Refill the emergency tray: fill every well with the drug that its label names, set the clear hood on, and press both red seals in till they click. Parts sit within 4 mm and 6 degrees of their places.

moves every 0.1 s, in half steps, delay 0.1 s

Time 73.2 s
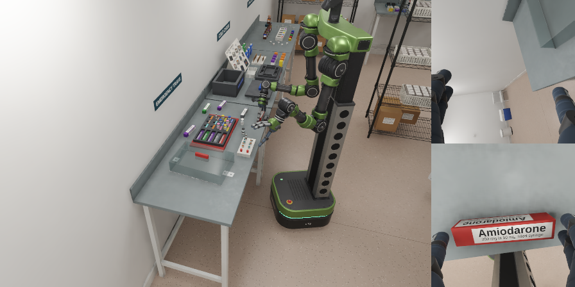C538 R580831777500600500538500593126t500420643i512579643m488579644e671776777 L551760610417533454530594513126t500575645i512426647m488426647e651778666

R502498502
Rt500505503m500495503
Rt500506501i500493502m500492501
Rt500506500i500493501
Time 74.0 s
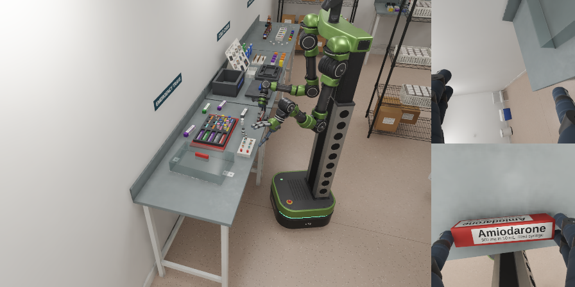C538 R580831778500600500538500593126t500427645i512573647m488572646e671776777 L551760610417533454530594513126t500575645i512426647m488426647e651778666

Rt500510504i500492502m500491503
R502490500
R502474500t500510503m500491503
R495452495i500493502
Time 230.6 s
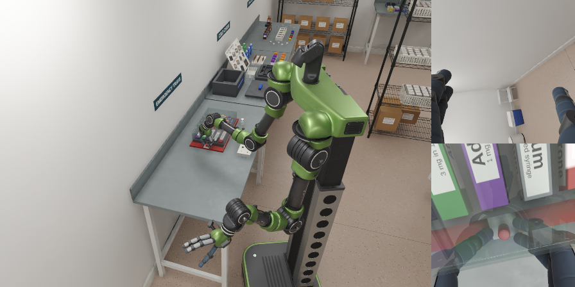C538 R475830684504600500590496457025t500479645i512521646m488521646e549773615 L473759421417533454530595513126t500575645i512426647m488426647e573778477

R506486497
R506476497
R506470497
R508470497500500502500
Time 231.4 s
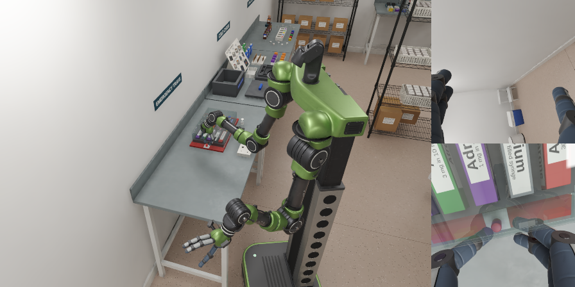C538 R478825682501600500590499457025t500479645i512521646m488521646e553774612 L473759421417533454530595513126t500575645i512426647m488426647e573778477

R515502491
hold
hold
hold
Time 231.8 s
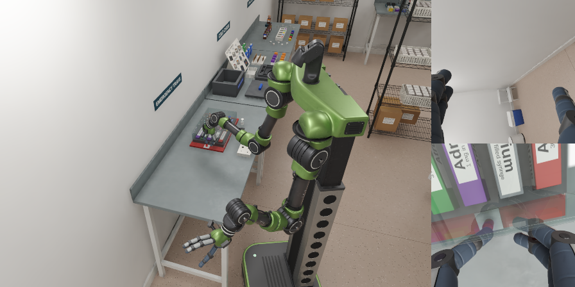C538 R480825681500600500590500457025t500479645i512521646m488521646e555775610 L473759421417533454530595513126t500575645i512426647m488426647e573778477

hold
R502502502
R502508502
R502516502
R504520499
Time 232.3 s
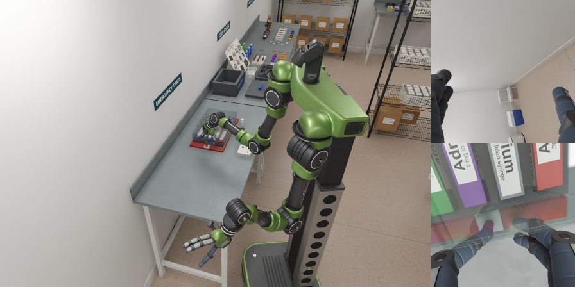C538 R480826682500600500590500457025t500479645i512521646m488521646e554775611 L473759421417533454530595513126t500575645i512426647m488426647e573778477

R506524497t500499501
R507530495
R509532494
R507534495t500497502
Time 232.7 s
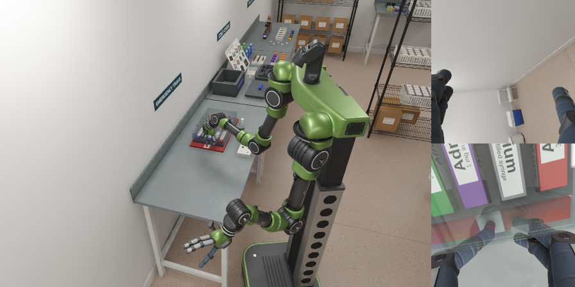C538 R480827682498600502590502457023t500481644i512521646m488521646e555775610 L473760420417533454530595514126t500575645i512426647m488426647e573778477

Rt500497503
Rt500496503
R509532494495500495500
Rt500494504
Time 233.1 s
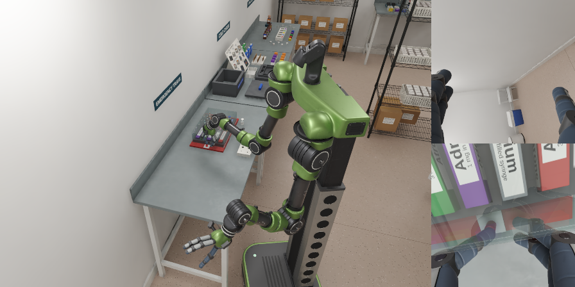C538 R479827682497600502590503457022t500481644i512521646m488521646e555775610 L473760420417533454530595514126t500575645i512426647m488426647e573778477

hold
Rt500493504
R509532494t500493504
R508520497t500493504
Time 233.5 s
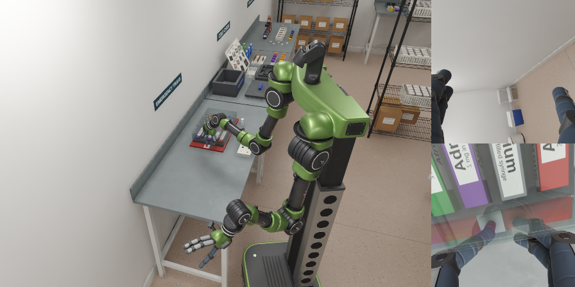C538 R480827682497600502590504457023t500480645i512521646m488521646e555775610 L473760420417533454530595514126t500575645i512426647m488426647e573778477

R504508497t500493504
R502500500t500493503
R500492502
R500482502
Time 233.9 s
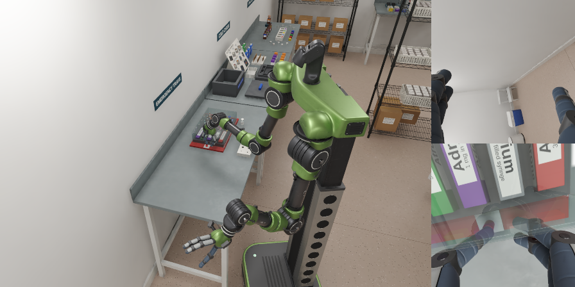C538 R480826682499600501590501457026t500478647i512521646m488521646e555775610 L473760421417533454530594513126t500575645i512426647m488426647e572778477

R500468500
R502444498t500501498
R504422497t500504497
R505402495t500505497
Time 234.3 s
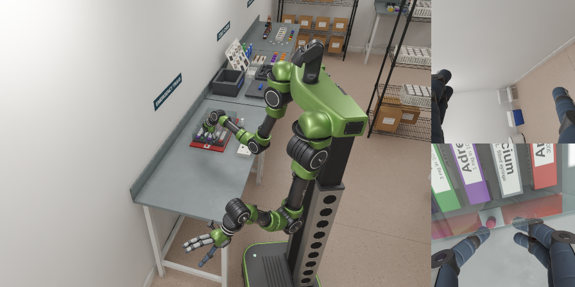C538 R480818682500600500590500457028t500475647i512521646m488521646e554775611 L473759421417533454530594513126t500575645i512426647m488426647e573778477

R509390492t500503499
R523390478
R538396463
R552410450
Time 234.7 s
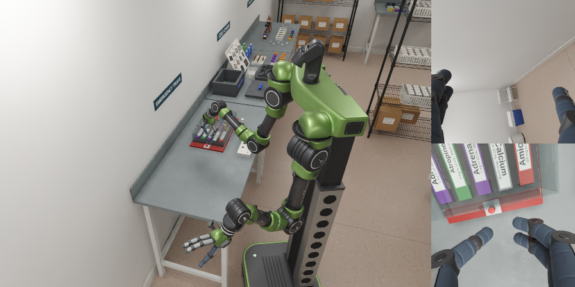C538 R482800679500600500590501457025t500478646i512521646m488521646e554774612 L473759421417533454530595513126t500575645i512426647m488426647e573778477

R556426448
R551446453
R540462463
R524478476
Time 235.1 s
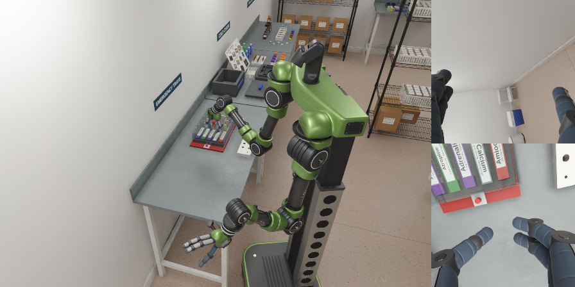C538 R491789671499600500590501457025t500478646i512521646m488521646e558776607 L473759421417533454530595513126t500575645i512426647m488426647e573778477

R512490488
hold
hold
hold
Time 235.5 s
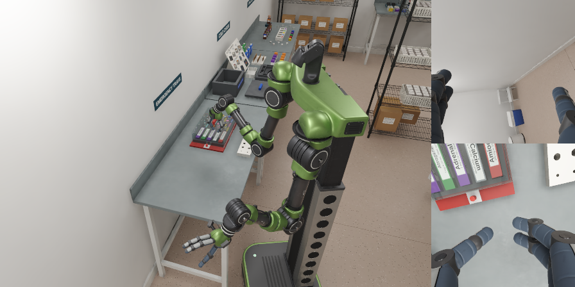C538 R492788669500600500590500457025t500478646i512521646m488521646e558776607 L473759421417533454530594513126t500575645i512426647m488426647e573778477

hold
hold
hold
hold
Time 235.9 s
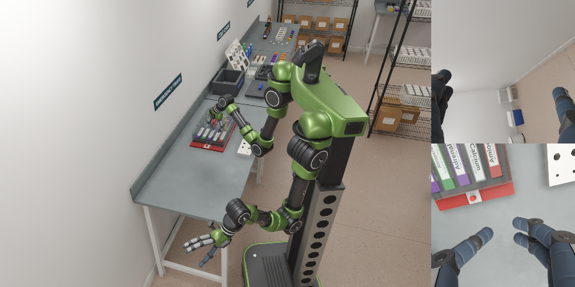C538 R492788669500600500590500457025t500478646i512521646m488521646e558776607 L473759421417533454530595513126t500575645i512426647m488426647e573778477

hold
hold
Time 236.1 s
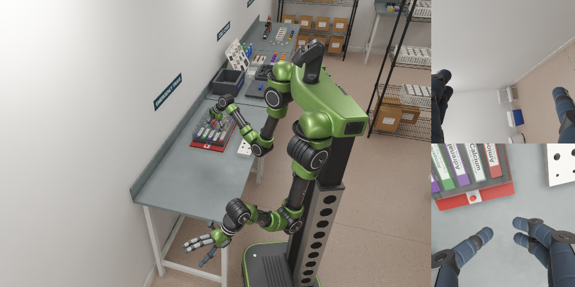C538 R492788669500600500590500457025t500478646i512521646m488521646e558776607 L473759421417533454530595513126t500575645i512426647m488426647e573778477

hold
hold
hold
hold
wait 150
done
